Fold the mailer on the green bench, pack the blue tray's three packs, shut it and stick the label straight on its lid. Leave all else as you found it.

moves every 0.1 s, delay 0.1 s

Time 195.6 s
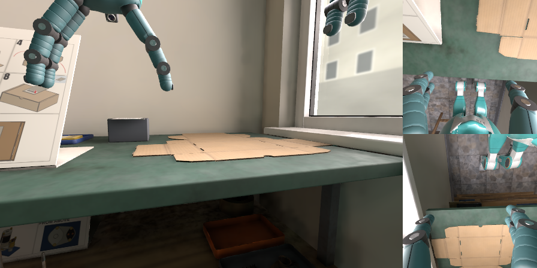C506 R556472303499600500404499473126t500425646i512574647m488574647e621429270 L471484309500600501596500528126t500575645i512426647m488426647e404439278 E484506

hold
E490497
E467489
E441481
E428477
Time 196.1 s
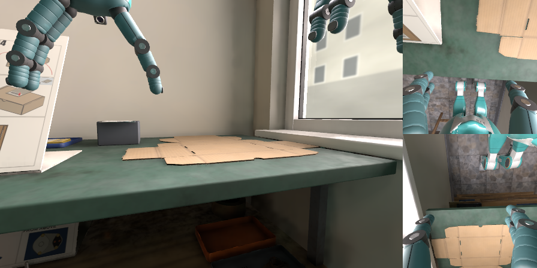C504 R550473306500600500406499466126t500425646i512574647m488574647e618429278 L465485307500600501594500535126t500575645i512426647m488426647e401440271 E480505

E439481
hold
hold
hold
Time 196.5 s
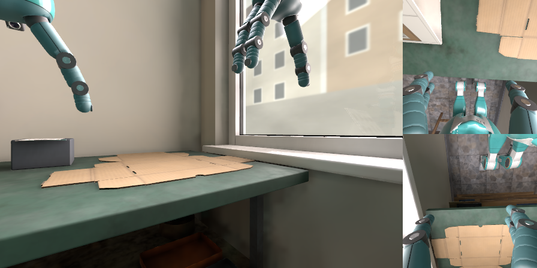C500 R529475316500600499417499445126t500425646i512574647m488574647e602431305 L447487296500600501583500556126t500575645i512426647m488426647e393441245 E466500

hold
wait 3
R500498500 L500498500
R500494500e501490494 L500494500e500501502
R500488499e501480490 L500487500e500498503
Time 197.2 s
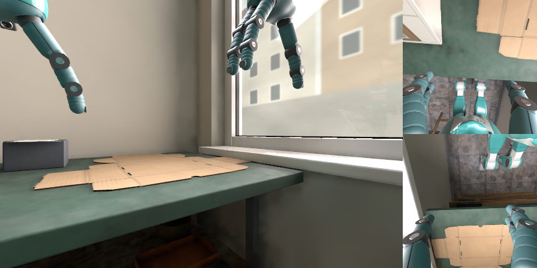C500 R528474316500600499417499444126t500425646i512574647m488574647e601431306 L447487295500600501582500557126t500575645i512426647m488426647e393441244 E466500

R500482499e501472488 L501481500501500500500e501492502
R501477499500500500500e500468486 L501476500e502487501
R501472500e499466484 L500472500e503484501
R500474500501500500500e499469486 L499475499e503483500
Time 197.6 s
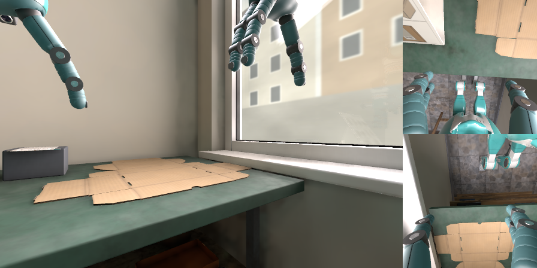C500 R529473315499600500417499444126t500425646i512574647m488574647e602427300 L447485295500600502582499557126t500575645i512426647m488426647e393445245 E466500

R500479500e500473490 L500480499500500501500e503483499
R500481500e500474491 L500481500e503483499
R501481500500500501500e500473491 L501480501e503482498
R501479499e500471490 L500479500e503481497
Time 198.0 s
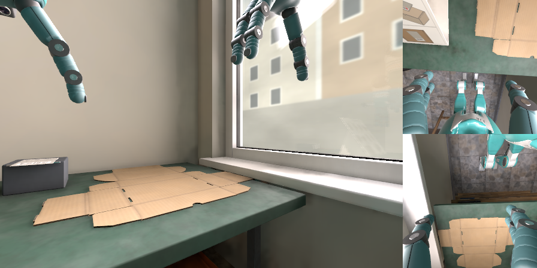C500 R530472315499600500417500444126t500425646i512574647m488574647e602423294 L448483294499600501582500557126t500575645i512426647m488426647e395446244 E466500

R500477499e499468489 L500477499501500500500e503479496
R500478499e498467488 L500478499e503478495
R500478499501500500500e498467488 L500478500e504477495
R501477500e497466487 L500477500e506477495
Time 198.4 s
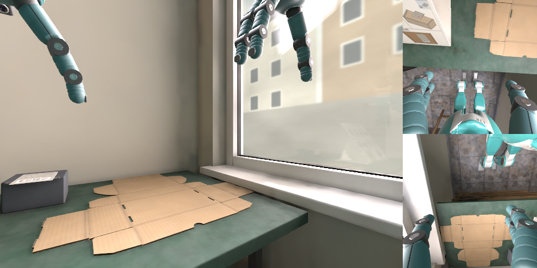C500 R530472313498600500417499444126t500425646i512574647m488574647e602420288 L448484292499600502582499557126t500575645i512426647m488426647e397447241 E466500

R501477500e496465486 L501477500e506477494
R500479500e496465486 L500479500e507477493
R500480500e494464486 L500481500e507478492
R500482500e492463484 L500482500e508479491
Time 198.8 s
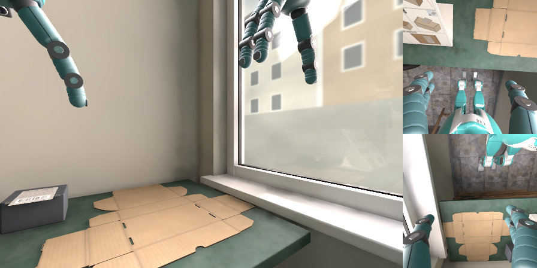C500 R531474312499600501417500444126t500425646i512574647m488574647e601416281 L449486291499600502582500557126t500575645i512426647m488426647e401449237 E466500

R500485501499500500500e489463484 L500486500e509481491
R499491501e487467487 L499494501499500500500e509486492
R498499502499500499500e488480493 L498501502498500499500e506496496
Re493493498 L499504502
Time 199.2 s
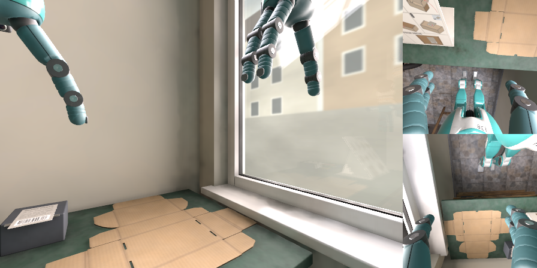C500 R532480311499600500417499444126t500425646i512574647m488574647e597413274 L450492291499600502582500557126t500575645i512426647m488426647e405453233 E466500

hold
hold
hold
R501499499 L500498499
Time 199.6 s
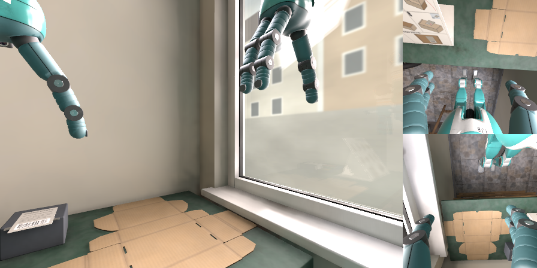C500 R531482312500600499417500444126t500425646i512574647m488574647e595412273 L450495291500600500582500557126t500575645i512426647m488426647e406455232 E466500

E490500
E471500
E454500
E454500
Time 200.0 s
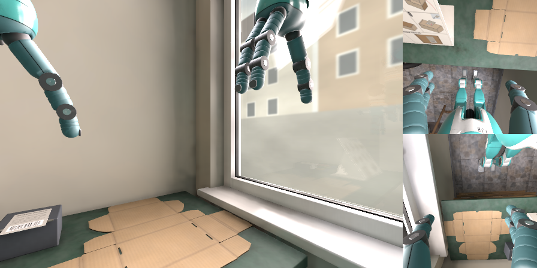C500 R528482313500600500419500441126t500425646i512574647m488574647e594412277 L447494289500600500580500560126t500575645i512426647m488426647e406455229 E463500

hold
hold
hold
hold
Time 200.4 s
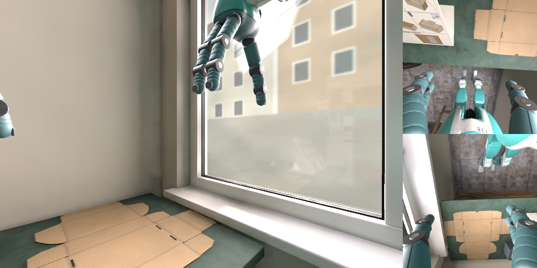C500 R515482316500600500430500429126t500425646i512574647m488574647e585412291 L438494280500600500570500572126t500575645i512426647m488426647e406455214 E454500

hold
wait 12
E503507
E514529
E531562
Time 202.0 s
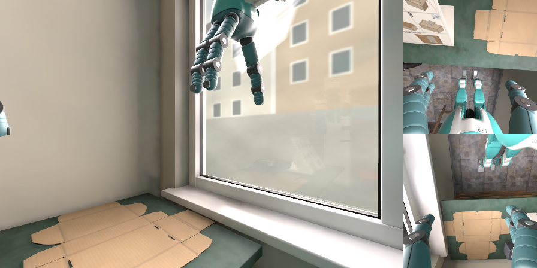C500 R514482316500600500430500429126t500425646i512574647m488574647e584412291 L438494279500600500569500572126t500575645i512426647m488426647e406454214 E454500

E547593
E556612
E556612
E546593
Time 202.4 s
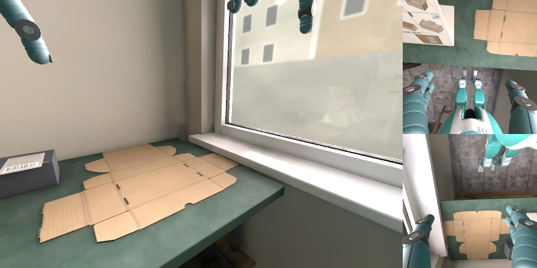C519 R529474312500600500419500441126t500425646i512574647m488574647e594404276 L447486289500600500580500560126t500575645i512426647m488426647e406446229 E464519

E529559
hold
hold
hold
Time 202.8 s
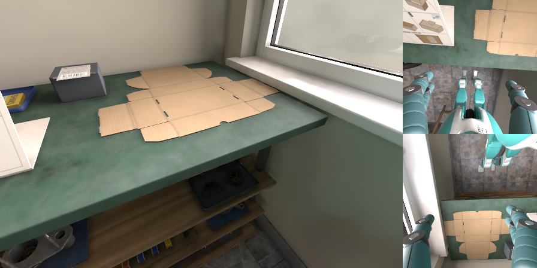C537 R542466309500600500411500455126t500425646i512574647m488574647e601397263 L458479299500600500589500546126t500575645i512426647m488426647e407439247 E473537

hold
hold
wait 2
B505505503
B513513508
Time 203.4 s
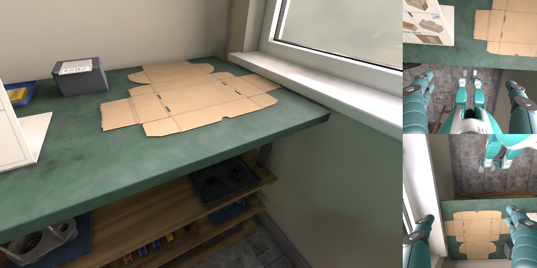C538 R543466309500600500411500455126t500425646i512574647m488574647e601397263 L459478300500600500589500546126t500575645i512426647m488426647e407439248 E473538

B519520512
B520521513
B516517510
hold
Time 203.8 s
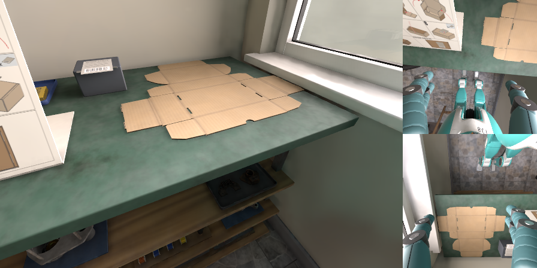C538 R543466309500600500411500455126t500425646i512574647m488574647e603396262 L458479300500600500589500546126t500575645i512426647m488426647e410439247 E473538

hold
hold
hold
hold
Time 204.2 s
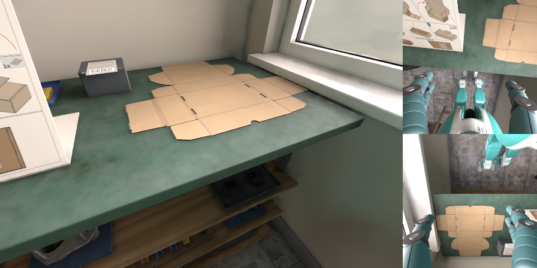C538 R543466309499600500411499455126t500425646i512574647m488574647e600397263 L459478300500600501589500545126t500575645i512426647m488426647e407439248 E473538

hold
hold
L502499499
hold
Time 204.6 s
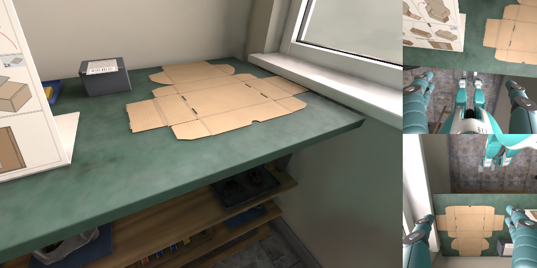C538 R543466309500600500411500455126t500425646i512574647m488574647e601397263 L459478300500600500589500546126t500575645i512426647m488426647e407439248 E473538

hold
hold
R499500500500500501500
R497500501500499503500
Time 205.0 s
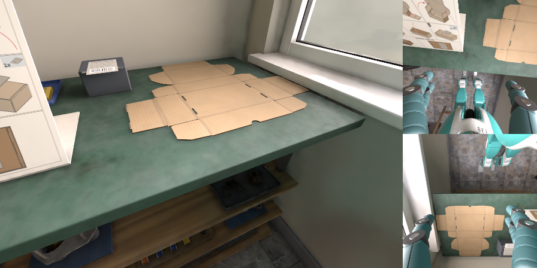C538 R543466309500600500411500455126t500425646i512574647m488574647e601397263 L459478300500600500589500546126t500575645i512426647m488426647e408439248 E473538

R494500502500498506500e503502501
R490500504500498509500e504503501
R486499506500498511500e506505503
R482499507500497514500e509507505
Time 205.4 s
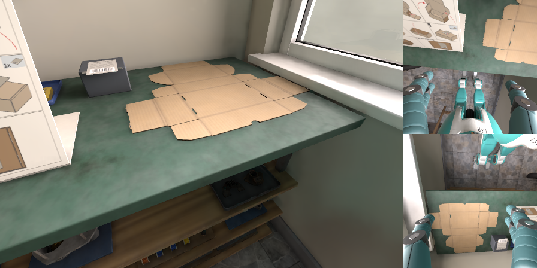C538 R539466311489599499412490453126t500425646i512574647m488574647e602397263 L459478300500600500589500546126t500575645i512426647m488426647e407439248 E473538

R480496509501496518500e511508504
R478493512502496521500e513510504
R476491515504497523500e514512506
R475487519505498525500e515514507
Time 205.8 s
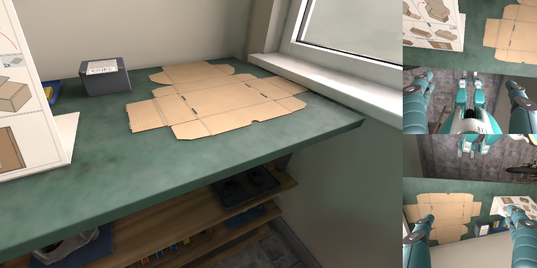C538 R529464315463593500420468449126t500425646i512574647m488574647e606401265 L459478300500600500589500546126t500575645i512426647m488426647e407439248 E473538

R476482523506500526500e516515507
R478479528508502527500e516517509
R481474533510504529500e517519508
R487473538511506529500e517521509
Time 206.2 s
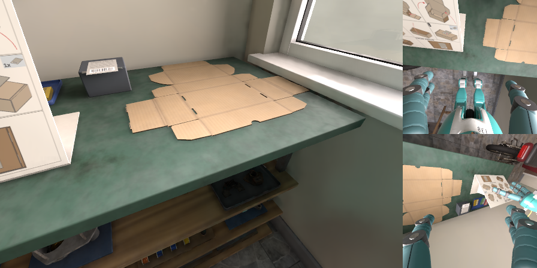C538 R519455326431571510437446445126t500425646i512574647m488574647e613407269 L459478300500600500589500546126t500575645i512426647m488426647e407439248 E473538

R495473544511510528500e517524511
R503471550512514527500e517525510
R512476555512518525500e516526511
R522483559511522522500e514528512
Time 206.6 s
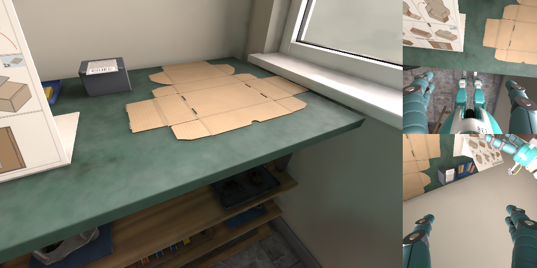C538 R517442347412535533452433444126t500425646i512574647m488574647e620417273 L459478300500600500589500546126t500575645i512426647m488426647e407439248 E473538

R532490562509525518500e513529512
R540504563506528514500e511532514
R547515561503531511500e510532513
R551530555499532506500e508533513
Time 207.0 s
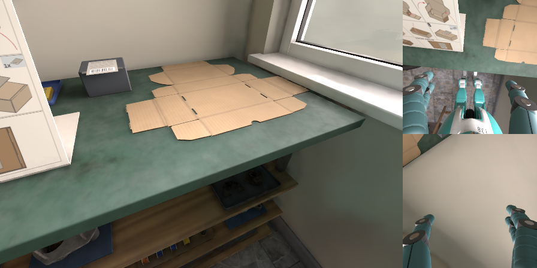C538 R533440374426510567449427454126t500425646i512574647m488574647e625429278 L459478300500600500589500546126t500575645i512426647m488426647e407439248 E473538

R554546549494532501500e506533513
R551557539488530498500e503533514
R542562526483526496500e500530514
R527562512479519494500e497525514
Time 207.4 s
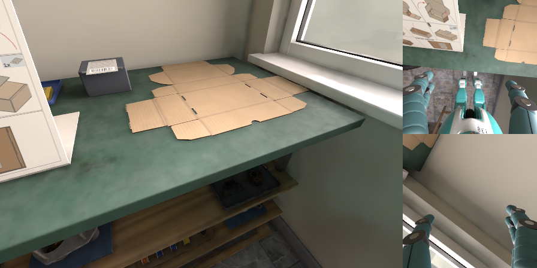C538 R556461393462519591436423490126t500425646i512574647m488574647e628443284 L459478300500600500589500546126t500575645i512426647m488426647e407439248 E473538

R512554503478511493500e494525514
R498538501481503492500e491524517
R488524502485496492500e489521517
R482515502489491493500e487519517
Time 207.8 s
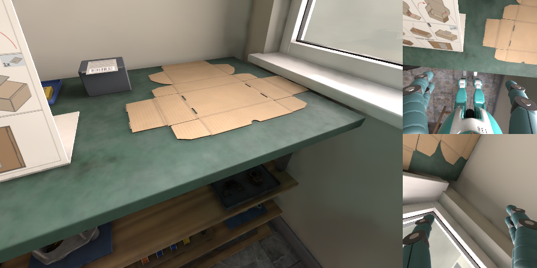C538 R560482395477549584429433520126t500425646i512574647m488574647e625454290 L459478300500600500589500546126t500575645i512426647m488426647e407438248 E473538

R478509501491487494500e487517515
R475511498491485494500e485518516
R475508497493484493500e486515514
R478507495495484492500e487512512
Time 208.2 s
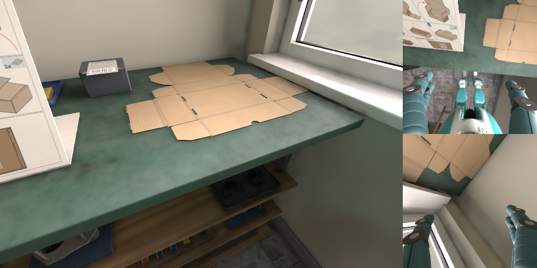C538 R550487394467563570420442514126t500425646i512574647m488574647e620462297 L459479300500600500589500546126t500575645i512426647m488426647e408439247 E473538

R484507494497484491500e489510510
R488504493498484491500e491508507
R491506493498484491500e492508506
R492504493499484492500e492507506
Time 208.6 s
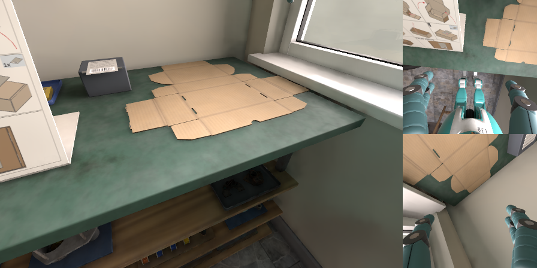C538 R543490391459571558412453495126t500425646i512574647m488574647e615466302 L459478300500600500589500546126t500575645i512426647m488426647e407439248 E473538

R492506493499485493500e493507505
R492503493500487494500e493505505
R493503493500488495500e494504504
R494502494499489496500e494504504
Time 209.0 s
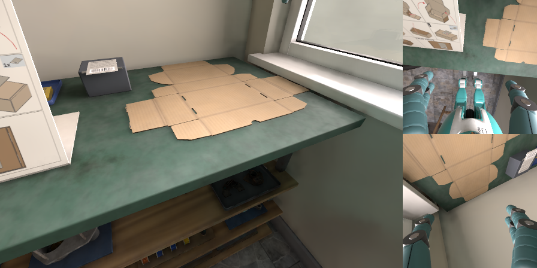C538 R540492388455575548411462477126t500425646i512574647m488574647e611469304 L459478300500600500589500546126t500575645i512426647m488426647e407439248 E473538

R495502495499491497500
R495502495500492498500
R497500497500494498500
R498500498500496499500
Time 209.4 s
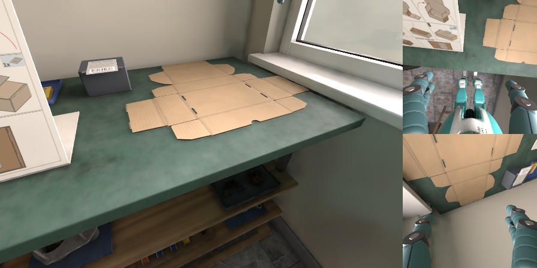C538 R538492385452577541413465465126t500425646i512574647m488574647e610470305 L459478300500600500589500546126t500575645i512426647m488426647e407439248 E473538

R499501499500498499500
hold
R500500500
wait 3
L502500500500500499500
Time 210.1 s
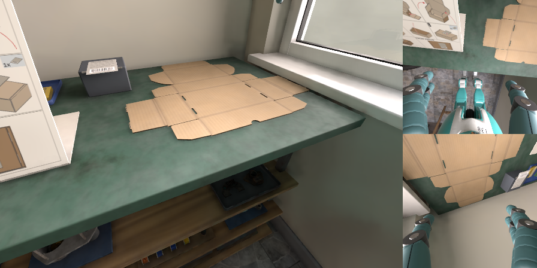C538 R537492385452578540414466462126t500425646i512574647m488574647e609470306 L459478300500600500589500546126t500575645i512426647m488426647e407439248 E473538

L506501500500500496500
L511503500499499493500
L517504501498499490500e500505501
L522503501498499486500e500505501
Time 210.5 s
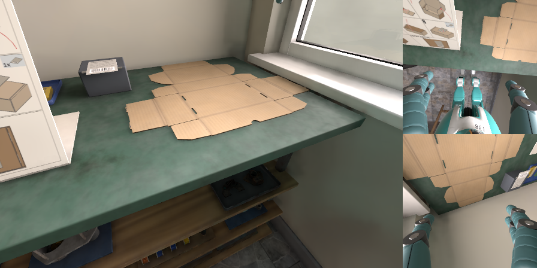C538 R537492385452578540414466463126t500425646i512574647m488574647e609470306 L461479300505600500589495546126t500575645i512426647m488426647e407440248 E473538

L528501501498498483500e498508501
L532500501497497480500e498512502
L536497502496496477500e498514502
L539490503496494473500e498515501
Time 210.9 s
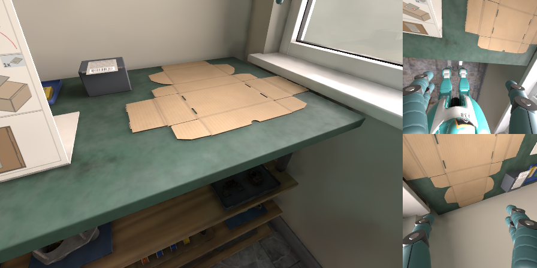C538 R537493385452578540414466463126t500425646i512574647m488574647e609470306 L473480300529596497584476549126t500575645i512426647m488426647e407443249 E473538

L540486505494492470500e497518501
L539479508493490468500e497519501
L536472511491488466500e498521501
L531464516489486464500e498522500
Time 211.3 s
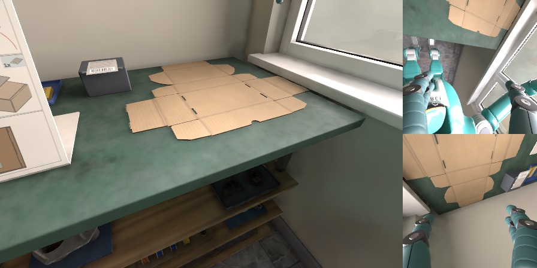C538 R537493385452578540414466463126t500425646i512574647m488574647e609470306 L491473302566575495561449560126t500575645i512426647m488426647e406450249 E473538

L524458522488484462500e498524500
L514455529485482461500e498526499
L501453537482480460500e498527498
L488455544480478459500e498528497
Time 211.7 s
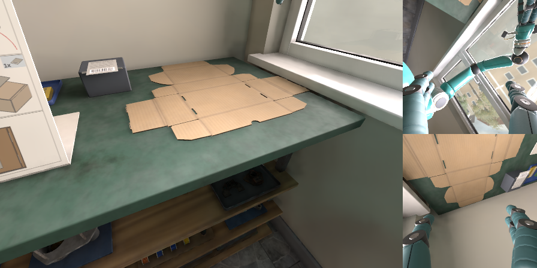C538 R538493385452578540414466463126t500425646i512574647m488574647e609470306 L502455312596529505514442580126t500575645i512426647m488426647e406460250 E473538

L474462551477477459500e499529497
L461470556475476460500e500529496
L452482557473476461500e502528496
L452494555473477464500e504525498
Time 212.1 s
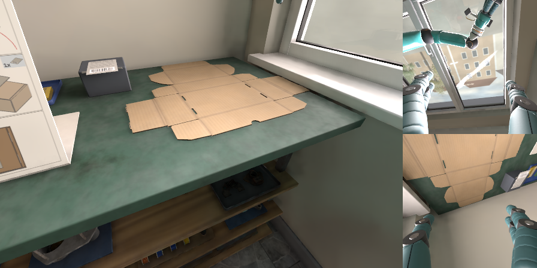C538 R537493385452578540414466463126t500425646i512574647m488574647e609470306 L492436333590478536459480589126t500575645i512426647m488426647e405471248 E473538

L461501550474479469500e508519502
L477506543475482475500e512512507
L495506534477485481500e516503511
L510507526479487487500
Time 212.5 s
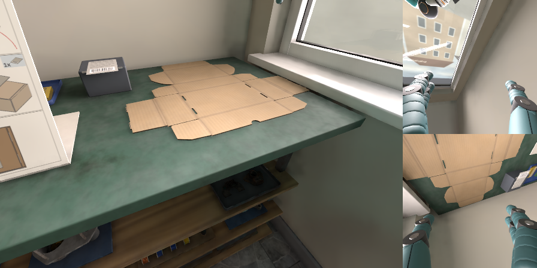C538 R537493385452578540414466463126t500425646i512574647m488574647e609470306 L475435356559464572438537569126t500575645i512426647m488426647e408479249 E473538

L521510520479490492500
L526514514478491494500e522493515
L527518509478492497500e522494514
L526524503478493501500e520494512
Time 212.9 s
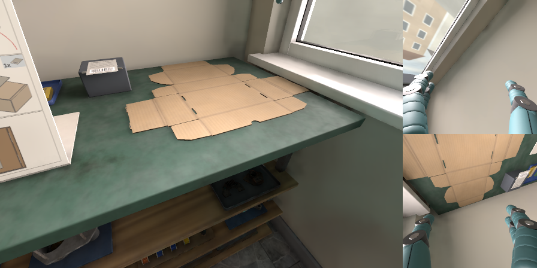C538 R537493385452578540414466463126t500425646i512574647m488574647e609470306 L481440366542482589437565543126t500575645i512426647m488426647e417476255 E473538

L520528500479493503500e517493510
L512531497479493505500e514494508
L504533495480492507500e511495506
L497533493482492509500e509497504
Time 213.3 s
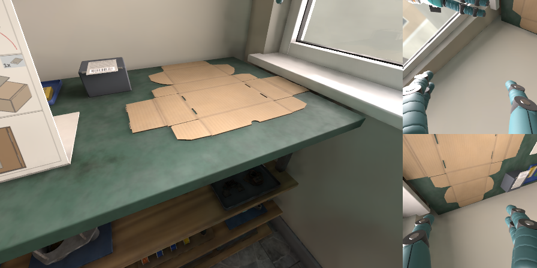C538 R537493385452578540414466463126t500425646i512574647m488574647e609470306 L490453366532513594431571514126t500575645i512426647m488426647e424474260 E473538

L492531491483492510500e507498503
L488529490484492509500e506499502
L487527490485493509500e505500502
L488524489487494509500e504500502
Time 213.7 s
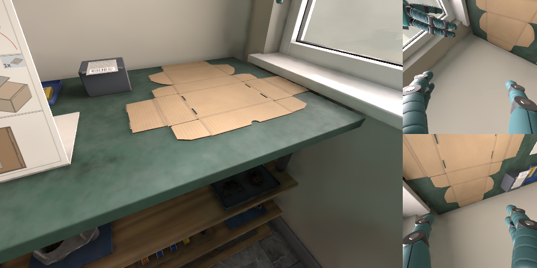C538 R537493385452578540414466463126t500425646i512574647m488574647e609470306 L487467362518540590422562488126t500575645i512426647m488426647e427474261 E473538

L488522488488494508500e504501502
L489517488489495507500e504500501
L491514490491496506500e503499501
L492512491492497505500e503500501
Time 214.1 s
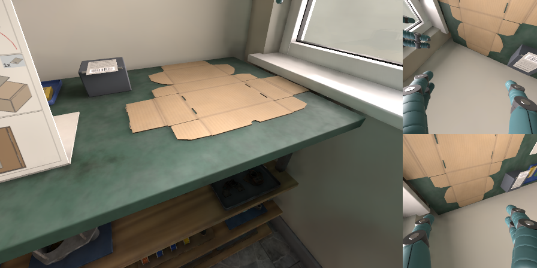C538 R537493385452578540414466463126t500425646i512574647m488574647e609470306 L482477357505556582417549472126t500575645i512426647m488426647e429474261 E473538

L494510492493497504500
L496506494495498503500
L498504496497499502500
hold
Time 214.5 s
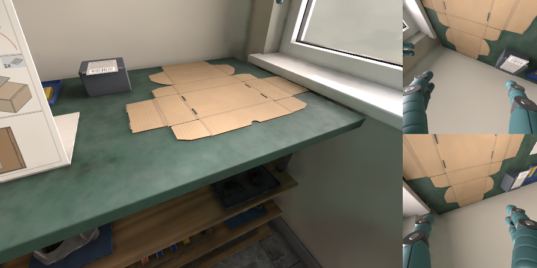C538 R537493385452578540414466463126t500425646i512574647m488574647e609470306 L479481354498564577416540464126t500575645i512426647m488426647e430474262 E473538

hold
hold
R503522507t500508500i500492500m500492500 L499526509t500492500i500508500m500508500
R505543515t500512500i500488500m500488500 L499552517t500488500i500512500m500512500
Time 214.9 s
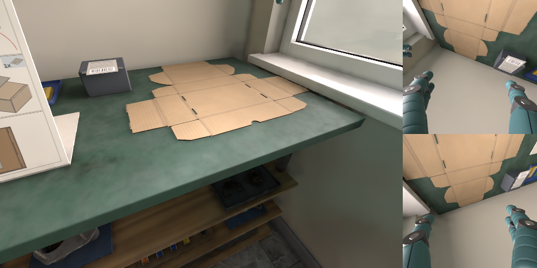C538 R538493385452578540414466462126t500425646i512574647m488574647e609470306 L479482354497565576416539463126t500575646i512426647m488426647e430474262 E473538

R506555519t500511500i500489500m500489500 L499567521t500489500i500511500m500511500
R507551519t500509499i500490499m500490499 L499562521t500491499i500511499m500511499
R507552517t500507500i500496500m500496500 L498562520t500493500i500504500m500504500
R507551517t500506500i500496500m500496500 L498562520t500494500i500504500m500504500
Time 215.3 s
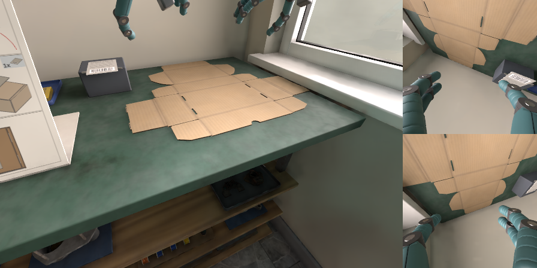C538 R540516393451578539414465463102t500439646i512559647m488559647e606480306 L478510362497565576416539463102t500561646i512441647m488441647e433485260 E473538

R507552517t500498500 L499563520t500503500i500502500m500502500
R506549516t500505502i500490501m500490501 L499559519t500495502i500510501m500510501
R504530510501500499500t500501500i500498500m500498500 L499537511t500498500i500502500m500502500
R502509503t500506500i500496500m500496500 Lt500495500i500504500m500504500
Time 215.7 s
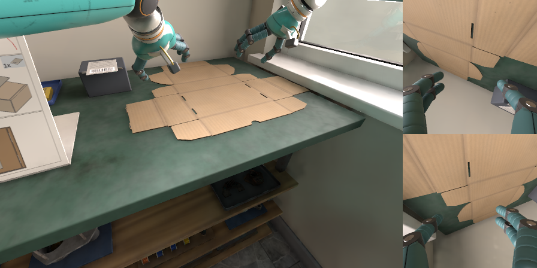C538 R543537400451578539414465462093t500443647i512553647m488553647e599490307 L477535371497565576416539463094t500558647i512447647m488447647e444493259 E473538

R500499500t500515499i500490500m500490500 L500500500t500487500i500509500m500509500
Rt500500499i500499500m500499500 Lt500500499i500501500m500501500
Rt500496499i500504499m500504499 Lt500503499i500496500m500496500
hold
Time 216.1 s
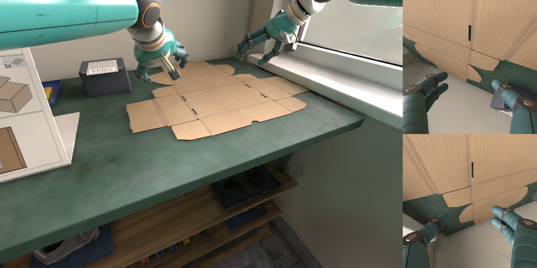C538 R543537400452578540414466462081t500450646i512549647m488549647e598491307 L477536371497565576416539463083t500551646i512451647m488451647e445494259 E473538

hold
Ri500502500m500502500
R500499500
hold
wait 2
